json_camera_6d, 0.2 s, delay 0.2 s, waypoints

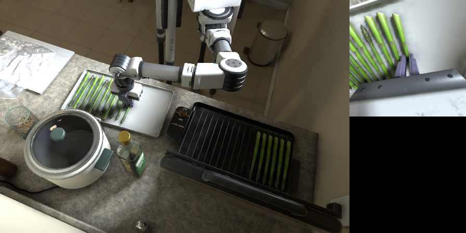R -186 -54 974, -3 50 87, 96 25 -11, 9. Base. Camera 1756, 3 -49 -87
{"arm": {"position": [-0.186, -0.054, 0.974], "rotation": [0.270, -0.830, 0.488, 0.962, 0.250, -0.107], "gripper": 0.009}, "base": [0.000, 0.000, 0.000]}

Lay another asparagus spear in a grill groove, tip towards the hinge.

{"arm": {"position": [-0.165, -0.060, 0.943], "rotation": [0.266, -0.831, 0.489, 0.963, 0.248, -0.102], "gripper": 0.008}, "base": [-0.001, 0.000, 0.000]}
